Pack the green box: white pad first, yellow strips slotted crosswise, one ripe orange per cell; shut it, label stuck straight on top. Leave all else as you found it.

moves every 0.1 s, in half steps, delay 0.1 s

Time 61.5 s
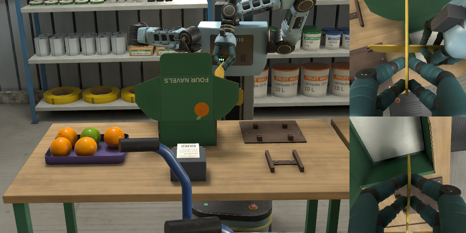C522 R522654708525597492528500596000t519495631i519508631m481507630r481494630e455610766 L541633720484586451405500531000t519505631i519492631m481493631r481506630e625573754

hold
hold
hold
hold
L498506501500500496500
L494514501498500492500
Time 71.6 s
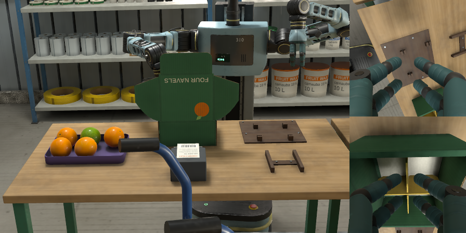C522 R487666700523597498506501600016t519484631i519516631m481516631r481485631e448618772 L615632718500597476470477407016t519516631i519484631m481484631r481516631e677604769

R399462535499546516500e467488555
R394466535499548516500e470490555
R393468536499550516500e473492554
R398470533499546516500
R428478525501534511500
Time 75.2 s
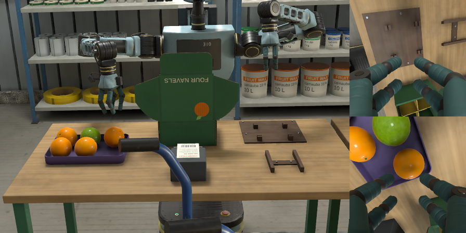C522 R433662679504599490544507590043t519469632i519528632m481529631r481471631e402616754 L587632710503597476483477404016t519516631i519484631m481484631r481516631e641604769

R499558507
hold
hold
hold
Ri500501500m500501500
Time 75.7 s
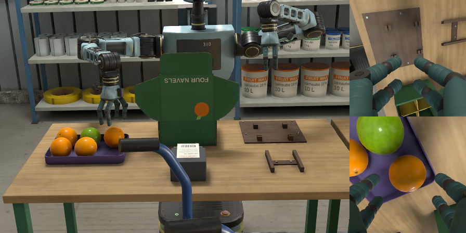C522 R433671679500599490551509585075t519454631i519545631m481545631r481454631e401620755 L587632710503597476483477404016t519516631i519484631m481484631r481516631e641604769

hold
R500510500t500501500i500499500m500499500r500501500
R501532497i500499500m500499500
R500552496500502500500
R500562496
R500558496
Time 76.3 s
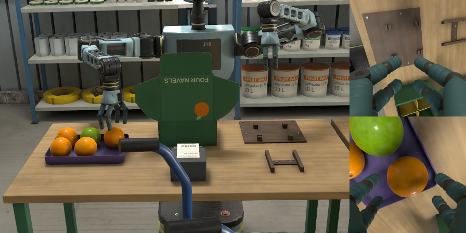C522 R433677679500599490552509585074t519455631i519545631m481545631r481455631e401621754 L587632710503597476483477404016t519516631i519484631m481484631r481516631e641604769

R500550496e504506494
R499536498
hold
hold
hold
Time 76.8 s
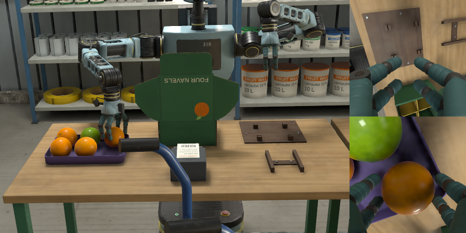C522 R433686678500599490552509585074t519455631i519545631m481545631r481455631e402623753 L587632710503597476483477404016t519516631i519484631m481484631r481516631e641605769

hold
Rt500505500i500495500m500495500r500505500
R501500502
Rt500504500i500495500m500495500r500505500
Rt500501500i500499500m500499500r500501500
Rt500506500i500491500m500491500r500509500
Rt500511499i500483499m500483499r500517499
Rt500514498i500478497m500478497r500522497
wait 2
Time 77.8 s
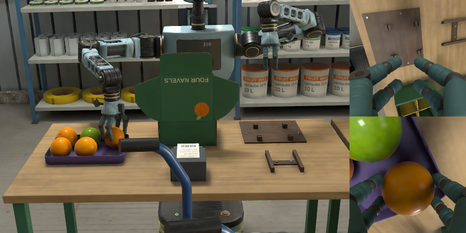C522 R433686678500599490552509585064t519460631i519540631m481540631r481460631e402623753 L587632710503597476483477404016t519516631i519484631m481484631r481516631e641605769

Rm500480497
Rt500511499
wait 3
R499476503
R501452502
R501418502
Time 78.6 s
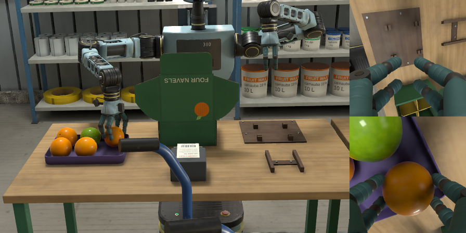C522 R433684678500599490552509585062t519461631i519539631m481539631r481461631e402623753 L587632710503597476483477404016t519516631i519484631m481484631r481516631e641605769

R502394504
R510380511499502498500
R521384523499506498500
R544406547501514497500
R563430569502522495500e496474515
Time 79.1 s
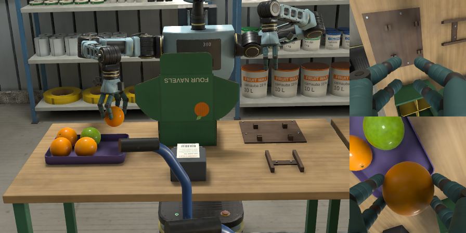C522 R435663680500599489554509584062t519461631i519539631m481539631r481461631e402618754 L587632710503597476483477404016t519516631i519484631m481484631r481516631e641605769

R583448582503530492500
R594458581504534491500
R603466567504536491500
R609474548504538489500
R613482529504540489500
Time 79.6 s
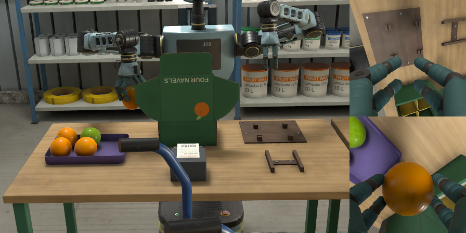C522 R453653694503599490572505570062t519461631i519539631m481539631r481461631e401614757 L587632710503597476483477404016t519516631i519484631m481484631r481516631e641604769

R616486514504540489500e543470447
R621490500504542487500e555468439
R626492489504544487500e565468434
R630496482504546487500e573472432
R631498480503546487500e581474433
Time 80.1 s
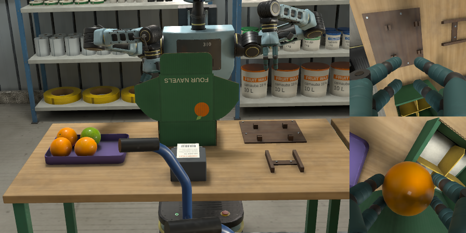C522 R478650695508599491589497545062t519461631i519539631m481539631r481461631e411608746 L587632710503597476483477404016t519516631i519484631m481484631r481516631e641605769

R632500479502546486500e587478437
R632500479502546486500e592478443
R628500479502546486500
R619504479501544488500
R598522482499536489500
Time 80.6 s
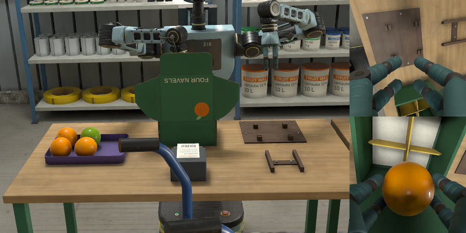C522 R505650690513599490599489513062t519461631i519539631m481539631r481461631e429603733 L587633710503597476483477404016t519516631i519484631m481484631r481516631e641604769

R572540488500526491500
R542538495
hold
hold
hold
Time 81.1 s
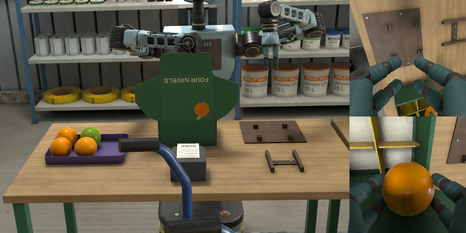C522 R517656687515598488599485499062t519461631i519539631m481539631r481461631e440604727 L587633710503597476483477404016t519516631i519484631m481484631r481516631e641604769

hold
hold
hold
R496498502
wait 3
R496528502500502496500
